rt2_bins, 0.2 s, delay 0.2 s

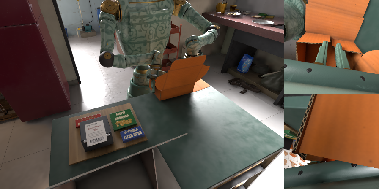R 461 -114 862, 65 -30 -70, 3 93 -38, 26. L 443 116 889, 3 1 -100, 100 -4 3, 19. Base. Camera 1114 -473 1412, -73 30 -61, 39 92 -2

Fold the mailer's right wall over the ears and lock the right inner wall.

0 128 128 129 151 125 129 223 128 128 128 128 128 128 209 128 128 128
